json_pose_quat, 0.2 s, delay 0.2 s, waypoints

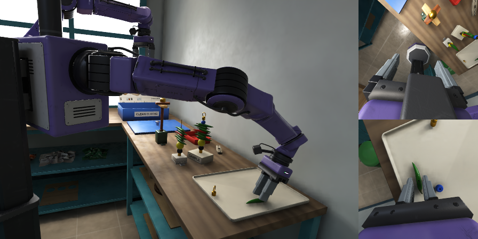R 422 -571 34, -29 25 -92, 65 76 0, 25. L 523 92 444, 0 0 -100, 0 -100 0, 94. Base. Camera -279 -709 426, 80 56 -23, 58 -81 6
{"right": {"position": [0.422, -0.571, 0.034], "rotation": [0.181, -0.341, -0.920, -0.068], "gripper": 0.025}, "left": {"position": [0.523, 0.092, 0.444], "rotation": [0.000, -1.000, 0.000, 0.000], "gripper": 0.094}, "base": [0.000, 0.000, 0.000]}

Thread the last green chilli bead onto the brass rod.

{"right": {"position": [0.422, -0.572, 0.023], "rotation": [0.182, -0.336, -0.922, -0.064]}, "base": [0.000, 0.000, -0.001]}
